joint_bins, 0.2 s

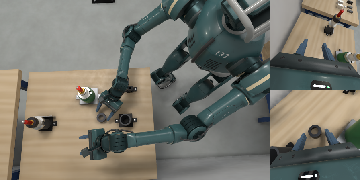R joints 44 21 -50 89 -161 62 34, 626 -76 37, 72 21 -66, 28 -96 1, 65. L joints 76 1 -43 44 -135 58 1, 754 14 209, 67 -37 -64, -48 -88 1, 50. Torso joints 368. Base. Camera 548 103 999, -13 -19 -97, -81 59 0

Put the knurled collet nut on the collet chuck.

131 122 127 113 128 119 125 150 128 128 128 128 128 128 128 117 128 128 128 128
